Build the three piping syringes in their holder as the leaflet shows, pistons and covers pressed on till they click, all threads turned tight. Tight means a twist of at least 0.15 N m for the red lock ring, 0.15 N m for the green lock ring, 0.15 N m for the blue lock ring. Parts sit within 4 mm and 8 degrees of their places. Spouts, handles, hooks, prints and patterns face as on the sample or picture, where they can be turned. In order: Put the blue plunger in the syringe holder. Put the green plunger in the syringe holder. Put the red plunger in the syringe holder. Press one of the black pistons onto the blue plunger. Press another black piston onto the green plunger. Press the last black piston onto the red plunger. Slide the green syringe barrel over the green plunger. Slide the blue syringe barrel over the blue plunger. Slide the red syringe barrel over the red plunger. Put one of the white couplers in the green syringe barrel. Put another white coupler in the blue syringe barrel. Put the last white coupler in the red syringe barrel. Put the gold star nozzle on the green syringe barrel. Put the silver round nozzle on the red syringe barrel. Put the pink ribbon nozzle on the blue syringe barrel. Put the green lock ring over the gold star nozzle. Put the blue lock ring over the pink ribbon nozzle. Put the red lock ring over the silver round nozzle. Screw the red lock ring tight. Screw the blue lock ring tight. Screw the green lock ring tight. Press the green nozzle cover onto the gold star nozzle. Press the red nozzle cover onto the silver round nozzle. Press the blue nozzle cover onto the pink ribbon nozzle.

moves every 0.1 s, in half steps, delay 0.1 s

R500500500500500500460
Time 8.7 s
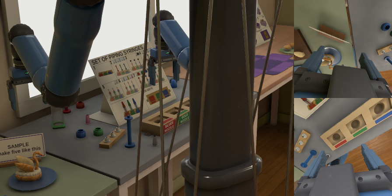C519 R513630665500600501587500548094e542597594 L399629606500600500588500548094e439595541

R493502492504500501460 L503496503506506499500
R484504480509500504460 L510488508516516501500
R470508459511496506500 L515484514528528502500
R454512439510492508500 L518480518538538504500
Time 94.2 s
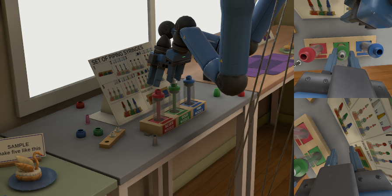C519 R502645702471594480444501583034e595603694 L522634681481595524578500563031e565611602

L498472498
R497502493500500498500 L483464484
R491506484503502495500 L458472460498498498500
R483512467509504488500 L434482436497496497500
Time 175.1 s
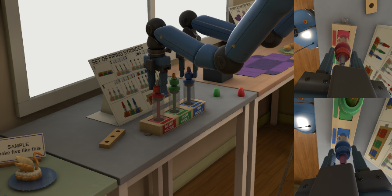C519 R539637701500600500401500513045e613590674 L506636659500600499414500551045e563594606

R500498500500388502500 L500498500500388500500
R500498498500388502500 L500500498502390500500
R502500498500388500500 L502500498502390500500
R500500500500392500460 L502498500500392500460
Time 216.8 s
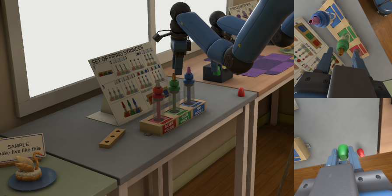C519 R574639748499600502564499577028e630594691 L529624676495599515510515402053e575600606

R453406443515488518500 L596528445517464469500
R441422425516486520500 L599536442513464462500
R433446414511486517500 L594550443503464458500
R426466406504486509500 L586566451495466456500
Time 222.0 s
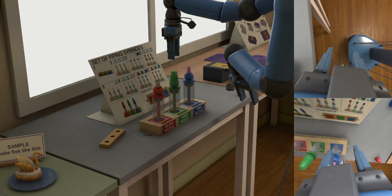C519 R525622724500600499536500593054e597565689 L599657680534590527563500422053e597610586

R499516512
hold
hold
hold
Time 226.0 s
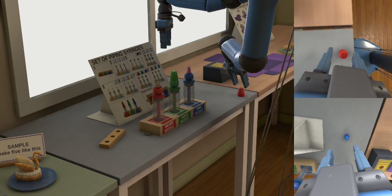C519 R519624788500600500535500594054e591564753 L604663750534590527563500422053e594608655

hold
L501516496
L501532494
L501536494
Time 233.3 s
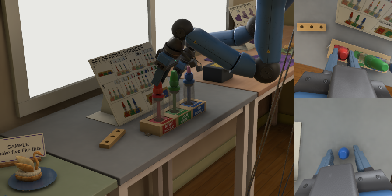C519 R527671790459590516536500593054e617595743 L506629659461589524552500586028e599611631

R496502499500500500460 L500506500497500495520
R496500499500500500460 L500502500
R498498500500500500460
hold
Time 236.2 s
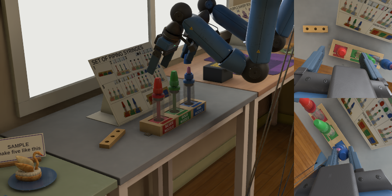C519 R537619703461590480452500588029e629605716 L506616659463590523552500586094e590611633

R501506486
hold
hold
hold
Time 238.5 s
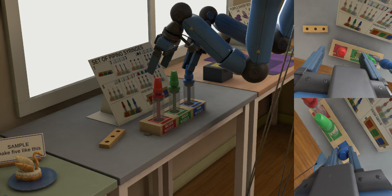C519 R538629700461590479452500588029e634607716 L506616659463590523552500586094e590611633

R502526500
R502530500
R500530500
R502530500501500496500
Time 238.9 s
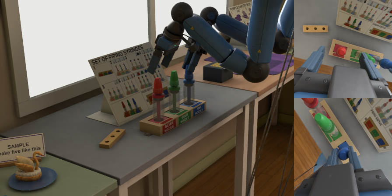C519 R538629700460589478452500588029e635607716 L506616659462590523552500586094e590611633

hold
hold
R502516500
R502506500501500494519
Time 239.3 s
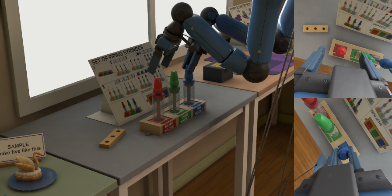C519 R538629700459589478452500588029e635607716 L506616659462590523552500586094e590611633

R500502500
R502502498
R502502498
hold
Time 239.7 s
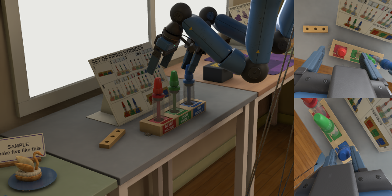C519 R538629700461590478452501588048e634607716 L505616659463590523552500586094e590611633

hold
R500498500500500500540
R500486500500500500540
R500470500500500500531
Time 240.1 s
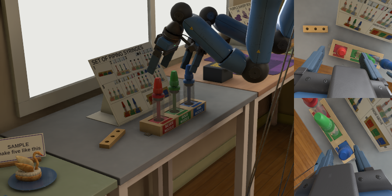C519 R538629700462590478452501588070e634607716 L506616659463590523552500586094e590611633

R500442500
R500420500
R500416500
R500424500
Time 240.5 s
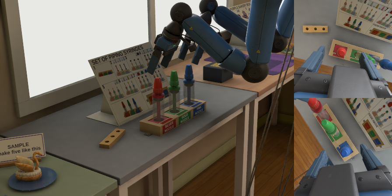C519 R538615700461590478452501588093e627604716 L506616659463590523552500586094e590611633

R500444500
R498466500
R500484500
hold
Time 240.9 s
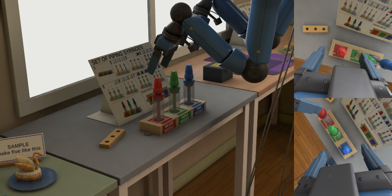C519 R538604700461590478452501588093e622602715 L506616659463590523552500586094e590611633

hold
hold
L500488500502500502500
L500476500503500507500
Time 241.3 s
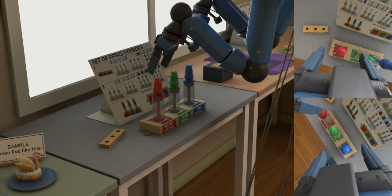C519 R538604700461590478452501588093e622602715 L506615659462590523552500586094e590611633

L500462500504498511500
L500454500504498511500
L500460500503500507500
L500472500
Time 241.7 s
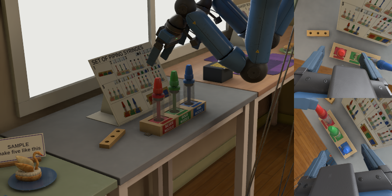C519 R538604700461590478452501588093e622602715 L506606659456586525551501586094e588611634

L498486500
hold
hold
hold
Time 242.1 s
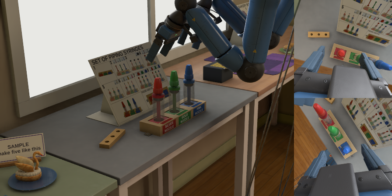C519 R538604700461590478452501588093e622602715 L505604659456586525551501586094e587611634

hold
hold
L502500500
hold
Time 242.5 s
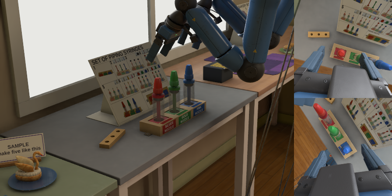C519 R538604700461590478452501588093e622602715 L505604659456586525551501586094e587611634

hold
hold
hold
hold
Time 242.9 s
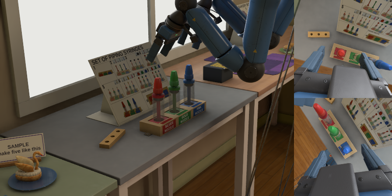C519 R538604700461590478452501588093e622602715 L506604659456586525551501586094e587611634

done
